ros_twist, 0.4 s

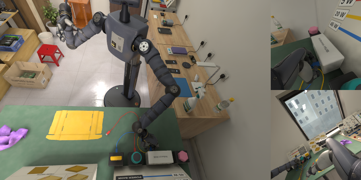R 377 -107 484, -4 93 -35, 99 10 14, 96, tips 15 -12 123, 21 106 124, 4 106 125, -13 107 122, -28 104 102. L 441 646 33, 33 32 -89, 69 -72 0, 4, tips 15 -34 106, 18 -60 109, 7 -45 62, -10 -43 55, -22 -42 51. Base. Camera 690 571 917, -51 -29 -81, -64 76 13

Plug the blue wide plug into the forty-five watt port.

right_twist: {linear: {x: 0.000, y: 0.000, z: 0.000}, angular: {x: 0.00, y: 0.00, z: 0.00}}
right_gripper: {position: 0.096}
right_thumb: {thumb_x: 0.000, thumb_y: 0.000, thumb_z: 0.000}
right_index: {index_x: 0.000, index_y: 0.000, index_z: 0.000}
right_middle: {middle_x: 0.000, middle_y: 0.000, middle_z: 0.000}
right_ring: {ring_x: 0.000, ring_y: 0.000, ring_z: 0.000}
right_little: {little_x: 0.000, little_y: 0.000, little_z: 0.000}
left_twist: {linear: {x: -0.010, y: -0.006, z: 0.002}, angular: {x: 0.00, y: 0.00, z: 0.00}}
left_gripper: {position: 0.000}
left_thumb: {thumb_x: -0.004, thumb_y: 0.025, thumb_z: 0.020}
left_index: {index_x: -0.008, index_y: -0.028, index_z: 0.020}
left_middle: {middle_x: 0.000, middle_y: 0.001, middle_z: 0.014}
left_ring: {ring_x: 0.000, ring_y: 0.005, ring_z: 0.011}
left_little: {little_x: 0.003, little_y: 0.005, little_z: 0.004}
cmd_vel: {linear: {x: 0.000, y: 0.000}, angular: {z: -0.002}}
